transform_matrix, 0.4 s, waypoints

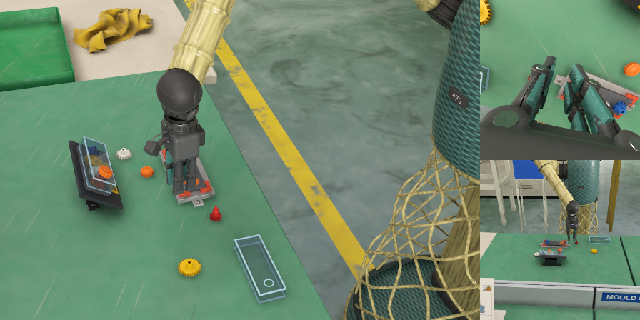R 813 -99 98, 0 -1 -100, 7 -100 1, 23. Base. Camera 1098 850 961, -32 -71 -63, -93 37 4
matrix: 0.998 0.070 -0.002 0.813 0.070 -0.997 -0.014 -0.099 -0.003 0.014 -1.000 0.098; gripper: 0.023
base: 0.000 0.000 0.000

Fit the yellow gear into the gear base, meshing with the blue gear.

matrix: 1.000 0.022 0.000 0.857 0.022 -1.000 -0.008 0.052 0.000 0.008 -1.000 0.080
